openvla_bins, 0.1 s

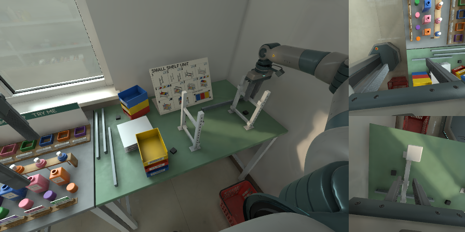R 428 -105 852, 0 71 70, -92 27 -28, 36. L -340 93 342, 0 71 71, -43 -64 64, 120. Base. Head -26 45. Camera 702, 0 -71 -71

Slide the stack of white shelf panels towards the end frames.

122 124 121 128 119 119 71 130 128 146 129 128 128 227 128 128 128 128 128
